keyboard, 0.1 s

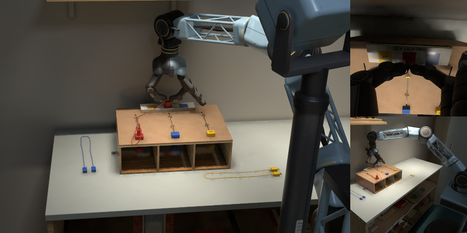R -3 835 1756, -1 100 6, 99 0 13, 6, tips 0 -17 158, 30 111 168, 0 13 160, -30 115 165. Base. Camera 985, 1 45 89, 100 -2 0

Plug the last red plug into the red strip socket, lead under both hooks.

> a1 w2 i1 x6
